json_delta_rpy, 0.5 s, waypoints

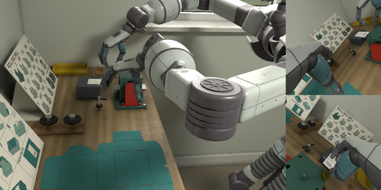R 782 -240 178, 3 2 -100, 91 42 4, 33, tips 18 37 151, 34 90 154, 9 90 154. L 680 81 199, 13 -4 -99, -96 25 -13, 119, tips 21 13 152, 34 -129 154, 9 -130 155. Base. Camera 503 1159 758, 8 -88 -47, -99 -11 5

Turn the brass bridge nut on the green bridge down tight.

{"right": {"position": {"x": -23.4, "y": 10.9, "z": -2.3}, "rotation": {"roll": -0.1, "pitch": 0.1, "yaw": 0.3}, "grip": 0.43, "thumb": {"thumb_x": -0.1, "thumb_y": -18.4, "thumb_z": 2.6}, "index": {"index_x": 0.0, "index_y": 0.1, "index_z": 0.0}, "middle": {"middle_x": 0.0, "middle_y": 0.1, "middle_z": 0.0}}, "left": {"position": {"x": -1.0, "y": -0.3, "z": 0.9}, "rotation": {"roll": 0.0, "pitch": -0.1, "yaw": 0.0}, "thumb": {"thumb_x": 0.3, "thumb_y": -0.5, "thumb_z": 0.5}, "index": {"index_x": 0.0, "index_y": -0.7, "index_z": 0.2}, "middle": {"middle_x": 0.0, "middle_y": 0.2, "middle_z": 0.0}}, "base": {"forward": -0.4, "left": -0.2, "turn_left": 0.0}}
